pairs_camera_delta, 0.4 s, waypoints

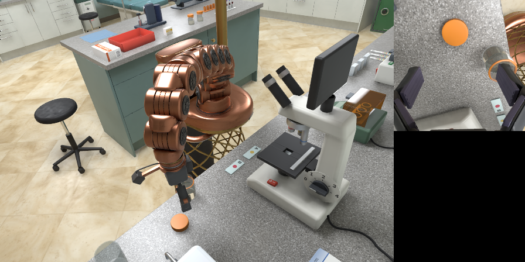R -48 181 753, 11 78 62, -38 -54 75, 96. Camera 717, -10 -78 -61

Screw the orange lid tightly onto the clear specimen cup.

position x=-15 y=+37 z=+7 rotation rx=-1.6 ry=-8.0 rz=-6.1
